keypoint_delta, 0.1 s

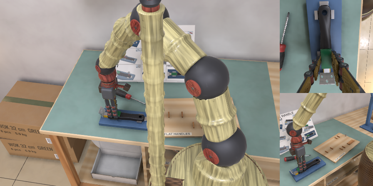R -184 1018 931, 0 100 -1, -18 -1 -98, 30. Camera 1080, -4 70 72, 100 6 0

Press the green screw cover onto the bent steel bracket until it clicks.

R499501499503499513499500490
